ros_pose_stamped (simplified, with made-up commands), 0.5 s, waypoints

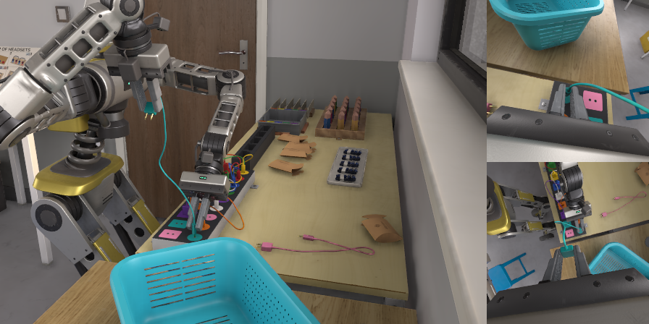R 303 -322 1106, 3 34 -94, 100 -7 0, 22. L 366 -263 817, -2 -74 -67, -100 3 0, 11. Base. Camera 699 -1176 1320, -22 91 -34, 97 23 0
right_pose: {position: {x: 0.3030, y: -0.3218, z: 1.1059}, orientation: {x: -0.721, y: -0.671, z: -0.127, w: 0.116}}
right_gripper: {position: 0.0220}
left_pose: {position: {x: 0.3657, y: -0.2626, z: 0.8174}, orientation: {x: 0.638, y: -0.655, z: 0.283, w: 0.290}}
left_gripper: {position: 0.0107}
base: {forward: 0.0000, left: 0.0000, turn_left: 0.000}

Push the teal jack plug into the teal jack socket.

right_pose: {position: {x: 0.3031, y: -0.3221, z: 1.1056}, orientation: {x: -0.722, y: -0.671, z: -0.127, w: 0.116}}
right_gripper: {position: 0.0000}
left_pose: {position: {x: 0.3662, y: -0.2603, z: 0.8058}, orientation: {x: 0.639, y: -0.656, z: 0.279, w: 0.288}}
left_gripper: {position: 0.0000}
base: {forward: -0.0001, left: 0.0000, turn_left: 0.000}
